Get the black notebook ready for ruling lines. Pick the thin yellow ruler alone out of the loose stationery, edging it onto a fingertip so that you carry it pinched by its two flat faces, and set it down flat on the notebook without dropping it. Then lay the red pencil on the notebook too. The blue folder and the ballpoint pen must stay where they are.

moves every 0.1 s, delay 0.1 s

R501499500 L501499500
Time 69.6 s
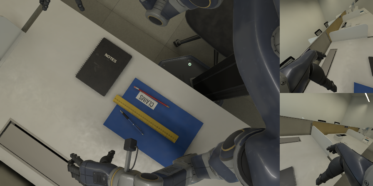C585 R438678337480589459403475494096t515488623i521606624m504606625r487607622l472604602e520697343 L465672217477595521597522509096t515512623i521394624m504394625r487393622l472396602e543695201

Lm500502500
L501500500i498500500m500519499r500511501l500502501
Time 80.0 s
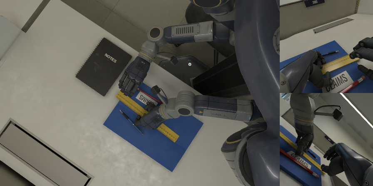C585 R492722271459568439471427438022t515528624i521565625m504566626r488567622l472569609e590685319 L503735250468591525562500579017t517476606i517432607m506456571r490460563l479461556e613677249

Lm500500497r500500497l500500498
L499500499503499498500m500500497l500500498
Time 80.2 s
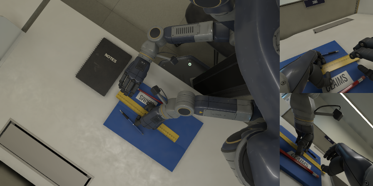C585 R492722271459568439471427438022t515528624i521565625m504566626r488567622l472569609e590685319 L503735250468591525562500579017t517476607i517432608m506456569r490460561l479461555e613677249

L499497498507499495500m500500497r500499497l500499498
R500500500 L499494498510500492500i501505499m500500497
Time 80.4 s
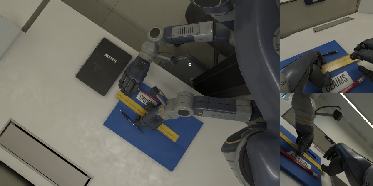C585 R492722271459568439471427438022t515528624i521565625m504566626r488567622l472569609e590685319 L503735250470591528561496579017t517477607i517432608m506456567r490460560l479461554e613677249

L499492499511500491500t499499498i500503499m500499498l500499499
R500501501 L499494499511500492500m500499500r500498500l500499500
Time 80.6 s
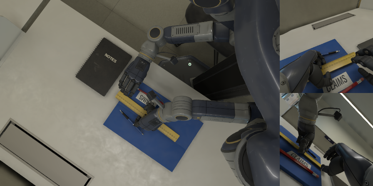C585 R492722271459568439471427438022t515528624i521565625m504566626r488567622l472569609e590685319 L503733250476590535561485578017t517477607i517432608m506456565r490460558l479460553e611679248

L499496498511501492500m500500502r500499501l500500501
L498497498511501491500l500500502
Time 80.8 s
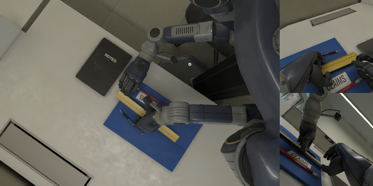C585 R492722271459568439471427438023t515528624i521565625m504566626r488567622l472569609e589685319 L503732250482588543559475577018t517477606i517432608m506455565r490459558l479459552e608682248

L498498499511500491500
R500500500501500500500 L499499499509500493500
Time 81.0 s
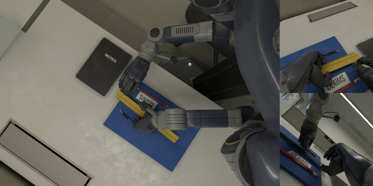C585 R492722271459568439471427438023t515528624i521565625m504566626r488567622l472569609e589685319 L503732250488586550558465574018t517477606i517432608m506456567r490459559l478460554e604685247

hold
R501500500 Lt500499500m500500501r500500501
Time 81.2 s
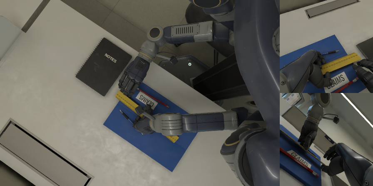C585 R492722271459568439471427438023t515528624i521565625m504566626r488567622l472569609e589685319 L502731250491583555556459572018t517477606i517432608m506456567r490459559l478460554e600688246

hold
hold
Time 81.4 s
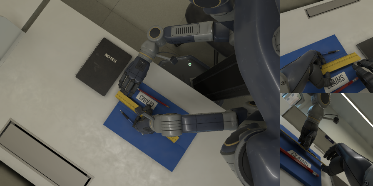C585 R492722271459568440471428437023t515528624i521565625m504566626r488567622l472569609e590685319 L502731250492583555556458571018t517477606i517432608m506456567r490459559l478460554e600688246

R497503496
R493505491
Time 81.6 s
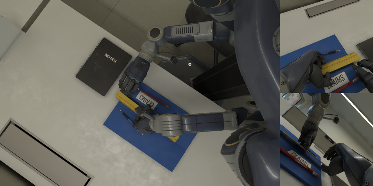C585 R492722271459568439471428437023t515528624i521565625m504566626r488567622l472569609e590685319 L503731250492583555556458571018t517477607i517432608m506456568r490459560l478460554e600688246

R491506488
R491507487
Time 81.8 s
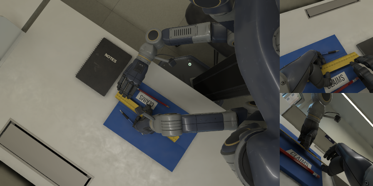C585 R490724269459568439471428437023t515528624i521565625m504566626r488567622l472569609e588686320 L502731250492583555556458571018t517477607i517432608m506456568r490459560l478460554e600688246

R491507489
R492506491
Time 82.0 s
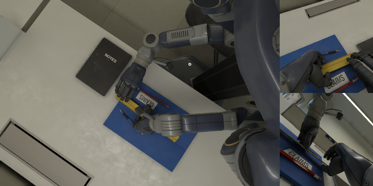C585 R488726266459569439471428437023t515528624i521565625m504566626r488567622l472569609e586688320 L502731250492583555556458571018t517477607i517432608m506456568r490459560l478460554e600688246

R496503494
hold
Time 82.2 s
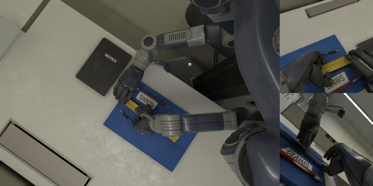C585 R486727264459569440471428437023t515528624i521565625m504566626r488567622l472569609e584689320 L502731250492583555556458571018t517477607i517432608m506456568r490459560l478460554e600688246

R501499500
hold
Rt500505500i500496500m500495500r500495500l500495500
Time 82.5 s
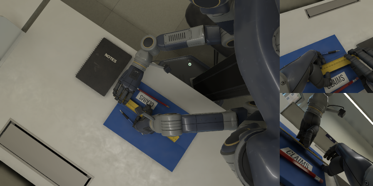C585 R486727264459568439471428437023t515528624i521565625m504566626r488567622l472569609e584690320 L502731250492583555556458571018t517477607i517432608m506456568r490459560l478460554e600688246

Rt500506500m500494500
R501501501i500495500m500494500r500494500l500495500
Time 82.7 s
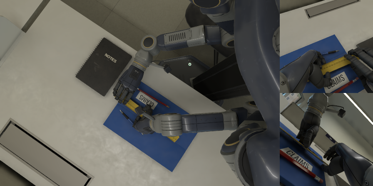C585 R486727264459568439471428437019t515530624i521564625m504564626r488564622l472566609e584689320 L502731250492583555556458571018t517477607i517432608m506456568r490459560l478460554e600688246

Rt500505500i500495500m500494500r500494500l500494500
R501501501t500504500i500495500m500494500r500494500l500495500
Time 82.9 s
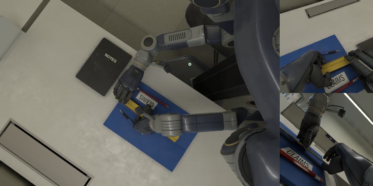C585 R486727264459568439471428437012t515534624i521561625m504560626r488561622l472563609e584689320 L502731250492583555556458571018t517477607i517432608m506456568r490459560l478460554e600688246

R501501502t500504500i500495500m500494500r500494500l500494500
R501501502t500505500i500495500m500494500r500494500l501494500
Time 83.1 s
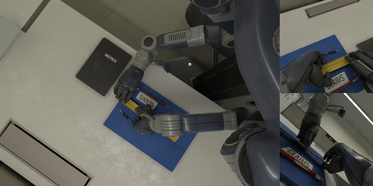C585 R486727264459568439471428437007t515535625i521558625m504557626r488558622l472560609e584689320 L502731250492583555556458571018t517477607i517432608m506456568r490459560l478460554e600688246

Rt499505500i500495500m500495500r500495500l501494500
Rt499500500i500494500m500499499
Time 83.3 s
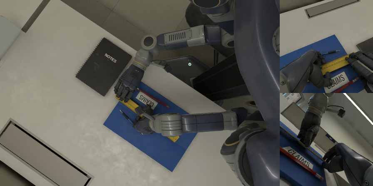C585 R486728265459568439471427437002t516537625i521555626m504553626r487553622l472556609e584689320 L502731250492583555556458571018t517477607i517432608m506456568r490459560l478460554e600688246

Rt500507497i500497498m500498498r500496500l500496500
Rt501514494i499495497m500496497l500497500
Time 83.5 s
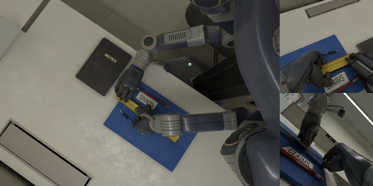C585 R486728265459568439471427437002t515536625i521554626m504553626r488551622l473553609e584689320 L502731250492583555556458571018t517477607i517432608m506456568r490459560l478460554e600688246

Rt502520492i499493496m500495498
Rt502517493r501497498
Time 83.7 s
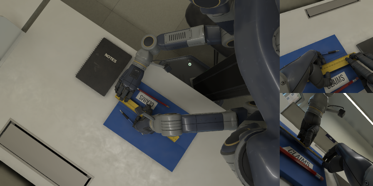C585 R486728265459568439471427437000t515539624i521554625m504552625r487550622l472551610e584689320 L502731250492583555556458571018t517477607i517432608m506456568r490459560l478460554e600688246

R500500500t502516494r501496498
hold
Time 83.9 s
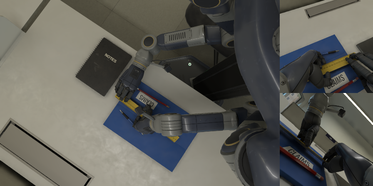C585 R486728265459568439471428437000t516539624i521554625m503552625r488549622l473550609e584689320 L502731250492583555556458571017t517477607i517432608m506456568r490459560l478460554e600688246

Rr500498499
Rr500498499
hold
Re500501510
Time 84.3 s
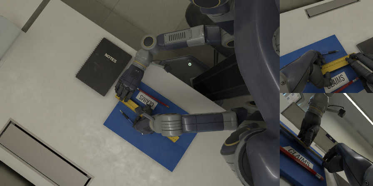C585 R486728265459568439471427437000t516539624i521554625m503552625r487549622l473550609e584689320 L502731250492583555556458571017t517477607i517432608m506456568r490459560l478460554e600688246

Re499502521
Re498502525
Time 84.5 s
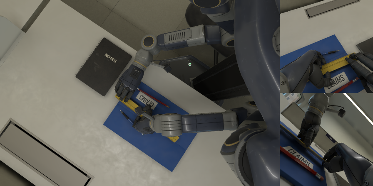C585 R486728265459568439471428437000t516539624i521554625m503552625r487549622l473550609e584690322 L502731250492583555556458571017t517477607i517432608m506456568r490459560l478460554e600688246

Re497502524
Re496502524
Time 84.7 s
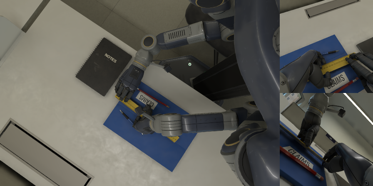C585 R486728265459568439472428437000t516539624i521554625m503552625r487549622l473550609e583690327 L502731250492583555556458571017t517477607i517432608m506456568r490459560l478460554e600688246

Re495502523
Re494501522
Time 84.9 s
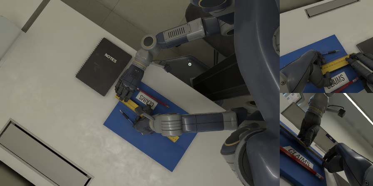C585 R486728265459568439472428437000t516539624i521554625m503552625r487549622l473550609e582691333 L502731250492583555556458571017t517477607i517432608m506456568r490459560l478460554e600688246

Re494500522
Re493500522
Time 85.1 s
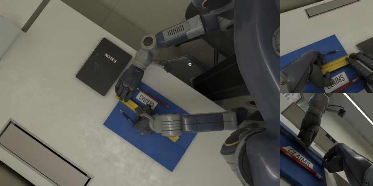C585 R486728265459568439471427437000t516539624i521554625m503552625r487549622l473550609e581691338 L502731250492583555556458571017t517477607i517432608m506456568r490459560l478460554e600688246

Re492500521
Re491499520
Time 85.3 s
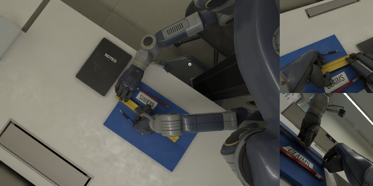C585 R486728265459568439471427437000t516539624i521554625m503552625r487549622l473550609e579691342 L502731250492583555556458571017t517477607i517432608m506456568r490459560l478460554e600688246

Re491499519
R501500500e490499519
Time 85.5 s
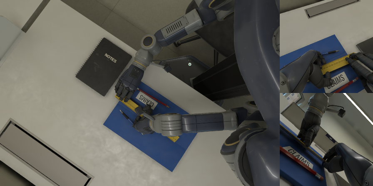C585 R486728265459568439472427437000t516539624i521554625m503552625r487549622l473550609e577691347 L502731250492583555556458571017t517477607i517432608m506456568r490459560l478460554e600688246

Re490499518
Re489498517
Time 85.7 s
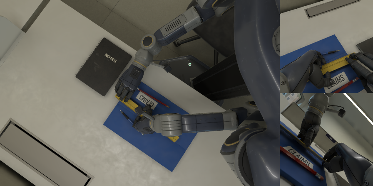C585 R486728265459568439471428437000t516539624i521554625m503552625r487549622l473550609e575691351 L502731250492583555556458571017t517477607i517432608m506456568r490459560l478460554e600688246

Re488498517
Re488498516
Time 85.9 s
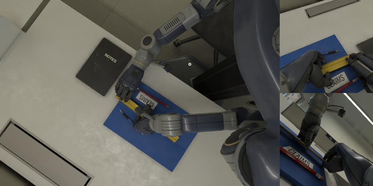C585 R486728265459568439471427437000t516539624i521554625m503552625r487549622l473550609e572690355 L502731250492583555556458571017t517477607i517432608m506456568r490459560l478460554e600688246

Re490498512 Li500502499
Lt500500499i500501500
